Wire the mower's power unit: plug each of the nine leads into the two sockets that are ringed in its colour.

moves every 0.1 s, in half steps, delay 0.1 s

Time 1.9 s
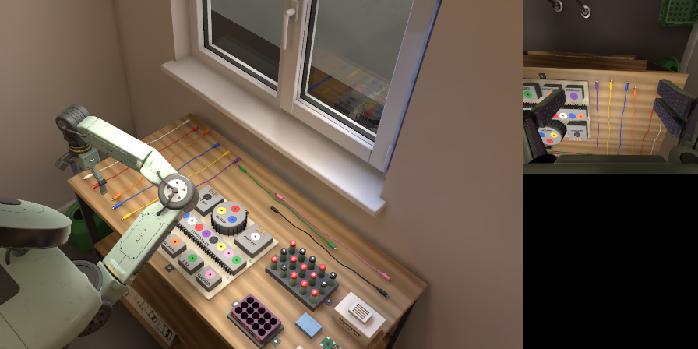C545 R383783514500600500425500566120e458743469

hold
B504497499
B513489496
B525479493
B535472491
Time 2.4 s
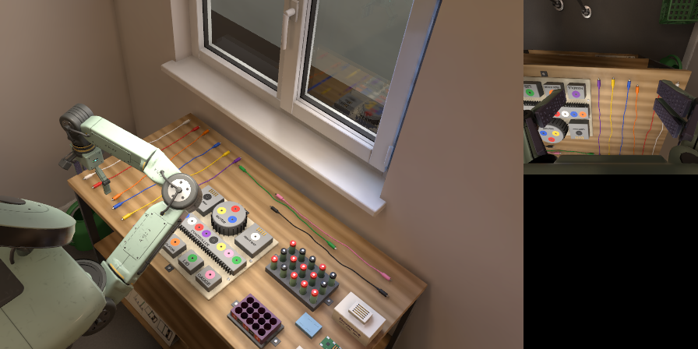C545 R390783514500600500426500567120e466743469

B539469490
B535471490
B527478492
B515488496
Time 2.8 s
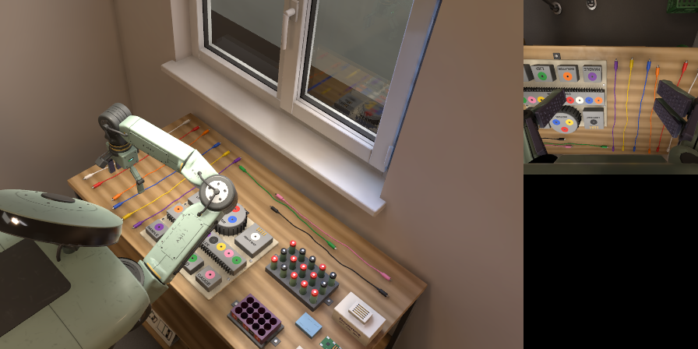C545 R413783517500600500428500569120e484743469

hold
hold
hold
hold
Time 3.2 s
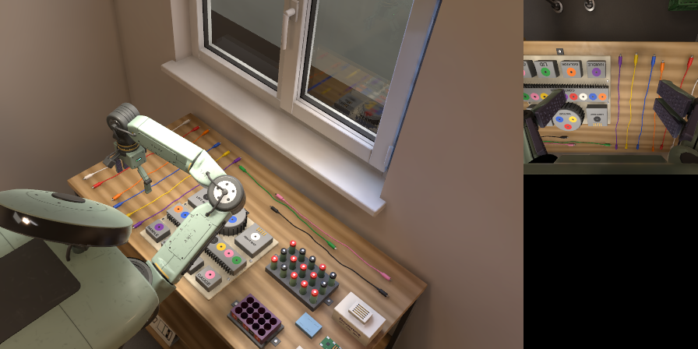C545 R415783517500600500428500569120e489743469

hold
hold
hold
hold
R500500504502504502500
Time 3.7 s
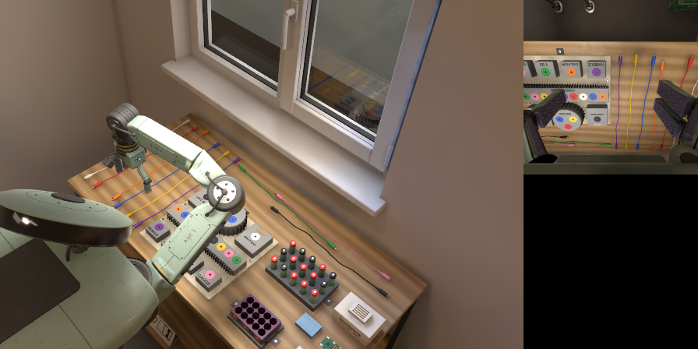C545 R416783517500600500428500569120e489743469

R497502512506508502500
R497502520508514505500
R496502528511520509500
R495502536515524511500
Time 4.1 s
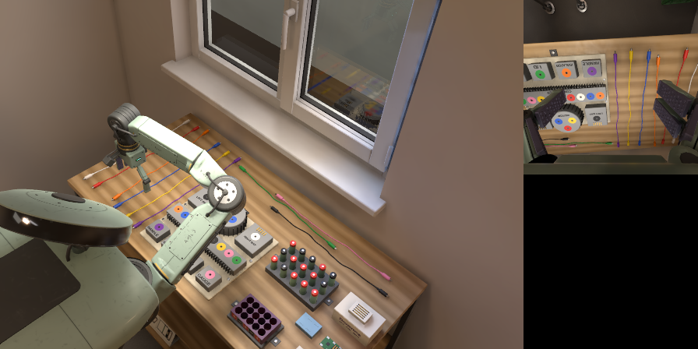C545 R415784520497600505434495575120e490743469

R495500544519530513500e509492485
R494496554521534518500e509490483
R496492562525538520500e513492481
R499488568526542524500e516494479
